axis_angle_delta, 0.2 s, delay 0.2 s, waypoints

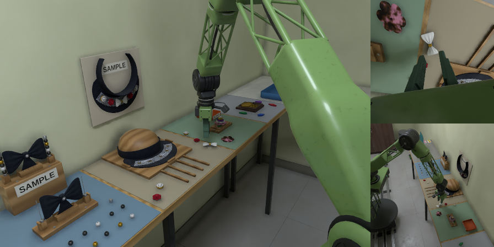R 820 -214 50, 0 0 -100, -76 65 0, 31. Base. Camera -49 427 558, 78 -49 -38, -54 -84 -4

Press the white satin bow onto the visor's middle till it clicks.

position: -0.7 -1.1 -4.1; rotation: 0.03 -0.03 1.00 0.6
base: 0.0 0.1 0.0
